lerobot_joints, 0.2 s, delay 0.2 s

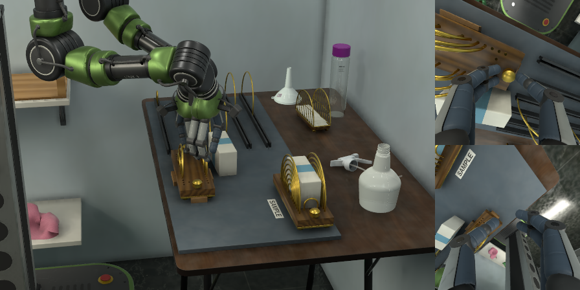R joints 36 -5 107 40 -97 100, 404 -374 188, 0 0 -100, -64 -77 0, 28, tips 0 -23 145, 12 22 146, -12 22 146. L joints -47 22 51 -17 -109 -26, 396 -75 65, 0 0 -100, -29 96 0, 25, tips 0 22 146, 12 -20 146, -12 -21 146. Torso joints 765. Base. Camera 180 -1815 888, 15 89 -43, 99 -17 1
{"right_j1.pos": 36.5, "right_j2.pos": -5.4, "right_j3.pos": 107.1, "right_j4.pos": 40.0, "right_j5.pos": -96.7, "right_j6.pos": 99.9, "right_grip.pos": 22, "right_thumb_x.pos": 0.0, "right_thumb_y.pos": -23.0, "right_thumb_z.pos": 145.0, "right_index_x.pos": 11.5, "right_index_y.pos": 21.8, "right_index_z.pos": 146.1, "right_middle_x.pos": -11.5, "right_middle_y.pos": 22.4, "right_middle_z.pos": 146.4, "left_j1.pos": -47.2, "left_j2.pos": 21.9, "left_j3.pos": 51.4, "left_j4.pos": -17.2, "left_j5.pos": -109.3, "left_j6.pos": -26.0, "left_grip.pos": 20, "left_thumb_x.pos": 0.0, "left_thumb_y.pos": 22.1, "left_thumb_z.pos": 145.6, "left_index_x.pos": 11.5, "left_index_y.pos": -19.7, "left_index_z.pos": 146.2, "left_middle_x.pos": -11.5, "left_middle_y.pos": -21.1, "left_middle_z.pos": 146.5, "t1.pos": 765.2, "forward.pos": 0.0, "left.pos": 0.0, "turn_left.pos": 0.0}

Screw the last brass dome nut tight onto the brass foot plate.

{"right_j1.pos": 36.5, "right_j2.pos": -5.4, "right_j3.pos": 107.1, "right_j4.pos": 40.0, "right_j5.pos": -96.8, "right_j6.pos": 99.9, "right_grip.pos": 22, "right_thumb_x.pos": 0.0, "right_thumb_y.pos": -23.6, "right_thumb_z.pos": 144.9, "right_index_x.pos": 11.5, "right_index_y.pos": 21.7, "right_index_z.pos": 146.1, "right_middle_x.pos": -11.5, "right_middle_y.pos": 23.0, "right_middle_z.pos": 146.3, "left_j1.pos": -40.3, "left_j2.pos": 23.0, "left_j3.pos": 49.7, "left_j4.pos": 11.7, "left_j5.pos": -111.1, "left_j6.pos": 17.4, "left_grip.pos": 20, "left_thumb_x.pos": 0.0, "left_thumb_y.pos": 21.5, "left_thumb_z.pos": 145.2, "left_index_x.pos": 11.5, "left_index_y.pos": -20.8, "left_index_z.pos": 146.2, "left_middle_x.pos": -11.5, "left_middle_y.pos": -20.9, "left_middle_z.pos": 146.4, "t1.pos": 765.2, "forward.pos": 0.0, "left.pos": 0.1, "turn_left.pos": 0.0}
